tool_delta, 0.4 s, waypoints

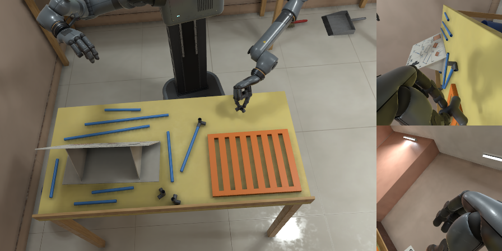R -394 829 772, 49 70 -51, 49 -71 -50, 31, tips 17 23 123, 26 71 125, 6 71 124, -13 40 67. L 163 1192 794, -8 64 -77, 97 23 9, 1, tips 18 -33 123, 24 -56 124, 6 -45 63, -14 -43 56. Base. Camera 2051, -5 86 50, 100 6 0

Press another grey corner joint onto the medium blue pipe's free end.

R500500500500500500501t500501500i500500500r500500500 L502506524502492500499t498499501i500500501m500501512r500503511 B500500500
